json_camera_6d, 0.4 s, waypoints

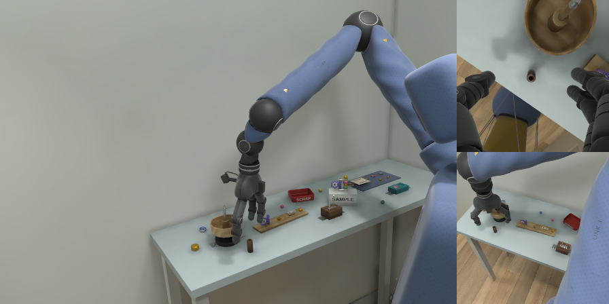R 56 222 1158, -2 94 34, 46 -30 84, 114, tips 0 -69 177, 15 67 179, -15 67 179. Camera 1505, -8 -95 -30
{"arm": {"position": [0.056, 0.222, 1.158], "rotation": [-0.890, -0.171, 0.423, 0.455, -0.296, 0.840], "gripper": 0.114, "thumb": [0.000, -0.069, 0.177], "index": [0.015, 0.067, 0.179], "middle": [-0.015, 0.067, 0.179]}}

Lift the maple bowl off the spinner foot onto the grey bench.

{"arm": {"position": [0.029, 0.172, 1.186], "rotation": [-0.822, -0.544, 0.168, 0.379, -0.301, 0.875], "gripper": 0.118, "thumb": [0.000, -0.071, 0.176], "index": [0.015, 0.069, 0.178], "middle": [-0.015, 0.070, 0.178]}}
